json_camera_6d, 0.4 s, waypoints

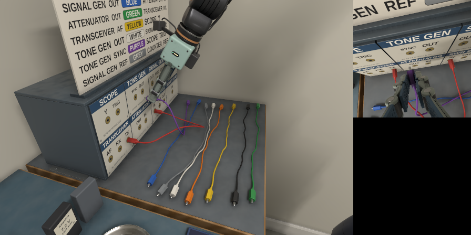R -63 -69 613, -47 68 56, 26 -51 82, 14. Camera 440, -3 -86 -51
{"arm": {"position": [-0.063, -0.069, 0.613], "rotation": [-0.842, -0.535, -0.067, 0.256, -0.506, 0.824], "gripper": 0.014}}

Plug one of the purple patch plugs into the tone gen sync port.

{"arm": {"position": [-0.080, -0.070, 0.621], "rotation": [-0.825, -0.565, -0.022, 0.322, -0.501, 0.803], "gripper": 0.000}}
